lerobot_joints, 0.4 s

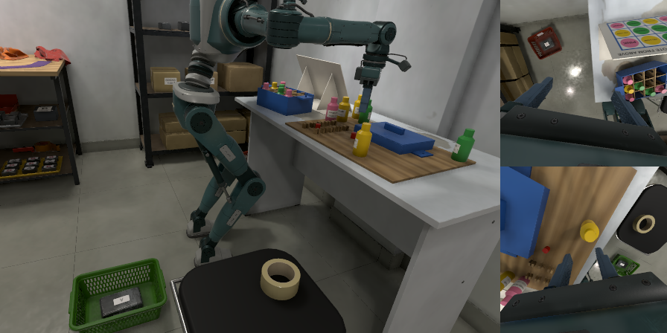R joints 118 97 -117 100 -92 91 49, 340 -536 909, 0 1 -100, -71 -71 -1, 44. L joints 136 51 -125 83 -64 96 10, 482 351 1108, 1 0 -100, -26 -97 0, 110. Torso joints 353. Base. Camera -321 -1284 1119, 33 84 -43, 94 -34 7
{"right_j1.pos": 118.1, "right_j2.pos": 96.7, "right_j3.pos": -117.2, "right_j4.pos": 99.9, "right_j5.pos": -92.5, "right_j6.pos": 90.9, "right_j7.pos": 48.8, "right_grip.pos": 40, "left_j1.pos": 136.1, "left_j2.pos": 50.9, "left_j3.pos": -124.7, "left_j4.pos": 82.6, "left_j5.pos": -63.6, "left_j6.pos": 96.3, "left_j7.pos": 9.7, "left_grip.pos": 100, "t1.pos": 353.4, "forward.pos": 0.0, "left.pos": 0.0, "turn_left.pos": 0.0}

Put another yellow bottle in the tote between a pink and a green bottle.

{"right_j1.pos": 117.0, "right_j2.pos": 95.8, "right_j3.pos": -116.2, "right_j4.pos": 93.7, "right_j5.pos": -92.7, "right_j6.pos": 90.7, "right_j7.pos": 48.3, "right_grip.pos": 40, "left_j1.pos": 136.1, "left_j2.pos": 50.9, "left_j3.pos": -124.7, "left_j4.pos": 82.5, "left_j5.pos": -63.6, "left_j6.pos": 96.3, "left_j7.pos": 9.7, "left_grip.pos": 100, "t1.pos": 353.5, "forward.pos": 0.0, "left.pos": 0.0, "turn_left.pos": 0.0}
